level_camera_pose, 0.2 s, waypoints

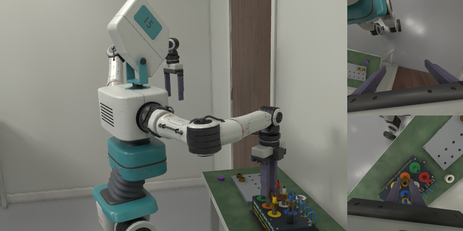R 290 529 1069, 0 100 1, 75 0 66, 26. L -12 309 1732, 0 100 0, -46 0 89, 128. Base. Camera 652, -1 23 97, 100 5 0
R572632517500600501575500566026 L497577683500600500454500589128 B500500500

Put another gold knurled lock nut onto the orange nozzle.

R572635517500600501575500566020
